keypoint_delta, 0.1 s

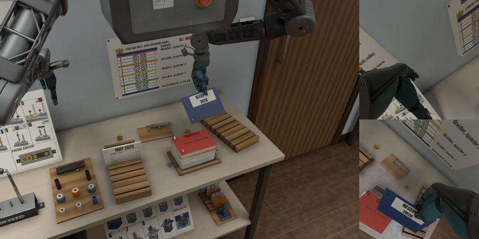R 101 690 1073, 34 74 -58, -29 67 68, 0, tips 15 41 124, 23 53 126, 7 54 125, -10 42 56. L -463 620 955, 0 100 0, 39 0 -92, 96, tips 15 12 123, 21 -106 124, 4 -106 125, -13 -107 122. Base. Camera 915, 0 61 79, 100 0 0

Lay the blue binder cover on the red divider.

R484525489509468477513472473t503522490i498489496m499491495r500500500 L500500500 B500500500
